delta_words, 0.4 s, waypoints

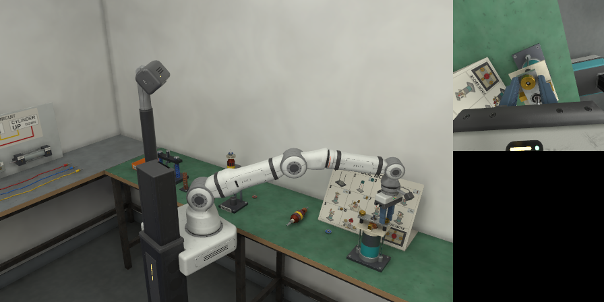R 612 883 1380, -1 100 0, -84 -1 -54, 34. Base. Camera 1899, -1 38 92, 100 3 0

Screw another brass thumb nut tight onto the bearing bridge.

R down 1 ccw 38 B500500500
